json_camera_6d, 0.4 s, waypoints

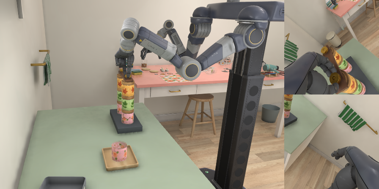R 62 -247 1630, -3 95 32, -96 7 -28, 96, tips 15 -12 123, 23 106 124, 6 106 125, -10 40 66, -22 39 60. L -66 -94 1120, -3 95 32, 25 32 -92, 20, tips 14 -29 124, 24 -65 125, 6 -63 124, -10 -42 57, -22 -41 51. Base. Camera 1344, 3 -95 -32
{"right": {"position": [0.062, -0.247, 1.630], "rotation": [0.284, 0.313, -0.906, -0.958, 0.066, -0.278], "gripper": 0.096, "thumb": [0.015, -0.012, 0.123], "index": [0.023, 0.106, 0.124], "middle": [0.006, 0.106, 0.125], "ring": [-0.010, 0.040, 0.066], "little": [-0.022, 0.039, 0.060]}, "left": {"position": [-0.066, -0.094, 1.120], "rotation": [0.968, -0.055, 0.246, 0.251, 0.316, -0.915], "gripper": 0.020, "thumb": [0.014, -0.029, 0.124], "index": [0.024, -0.065, 0.125], "middle": [0.006, -0.063, 0.124], "ring": [-0.010, -0.042, 0.057], "little": [-0.022, -0.041, 0.051]}, "base": [0.000, 0.000, 0.000]}

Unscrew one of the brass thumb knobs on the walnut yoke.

{"right": {"position": [0.063, -0.247, 1.630], "rotation": [0.284, 0.314, -0.906, -0.958, 0.065, -0.278], "gripper": 0.096, "thumb": [0.015, -0.012, 0.123], "index": [0.023, 0.106, 0.124], "middle": [0.006, 0.106, 0.125], "ring": [-0.010, 0.040, 0.066], "little": [-0.021, 0.039, 0.060]}, "left": {"position": [-0.065, -0.095, 1.122], "rotation": [0.428, -0.278, 0.860, 0.903, 0.159, -0.398], "gripper": 0.006, "thumb": [0.017, -0.046, 0.119], "index": [0.023, -0.056, 0.123], "middle": [0.006, -0.057, 0.122], "ring": [-0.010, -0.043, 0.056], "little": [-0.021, -0.041, 0.052]}, "base": [0.000, 0.000, 0.000]}
